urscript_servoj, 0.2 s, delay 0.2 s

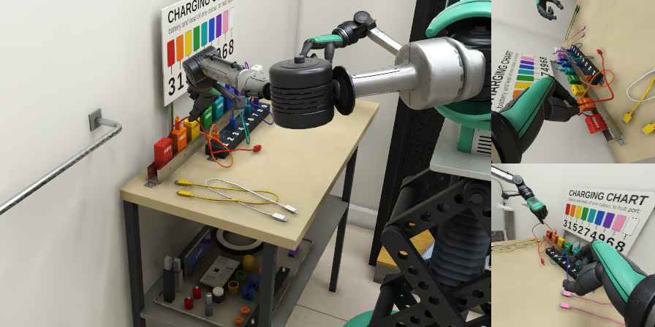R joints 7 29 22 96 91 -82 -37, 456 -303 162, 7 62 -78, 79 45 42, 27, tips 15 18 125, 15 76 126, 7 44 74, -10 40 66, -22 39 59. L joints 87 43 -96 83 110 -37 -77, 602 105 163, 51 -3 -86, 6 100 0, 0, tips 15 -40 125, 17 -51 126, 7 -45 63, -10 -43 56, -22 -42 51. Torso joints 310. Base. Camera 17 1188 744, 33 -80 -50, -91 -40 4
servoj([0.1158, 0.5098, 0.3871, 1.6701, 1.5811, -1.4247, -0.6399]) # right
rq_move(184) # right
set_thumb([0.015, 0.018, 0.125]) # right
set_index([0.015, 0.076, 0.126]) # right
set_middle([0.007, 0.044, 0.074]) # right
set_ring([-0.010, 0.040, 0.066]) # right
set_little([-0.022, 0.039, 0.059]) # right
servoj([1.5172, 0.7585, -1.6702, 1.4520, 1.9196, -0.6437, -1.3499]) # left
rq_move(255) # left
set_thumb([0.015, -0.040, 0.125]) # left
set_index([0.017, -0.051, 0.126]) # left
set_middle([0.007, -0.045, 0.063]) # left
set_ring([-0.010, -0.043, 0.056]) # left
set_little([-0.022, -0.042, 0.051]) # left
set_torso([0.310])
set_base([0.000, 0.000, 0.0000])

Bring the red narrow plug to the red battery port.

rq_move(183) # right
set_thumb([0.015, 0.017, 0.124]) # right
set_index([0.015, 0.076, 0.125]) # right
set_middle([0.006, 0.043, 0.073]) # right
set_little([-0.021, 0.039, 0.059]) # right
servoj([1.6546, 0.8475, -1.7711, 1.6571, 1.7196, -0.6210, -0.9141]) # left
set_thumb([0.017, -0.059, 0.117]) # left
set_index([0.021, -0.033, 0.118]) # left
set_base([0.000, 0.000, 0.0002])
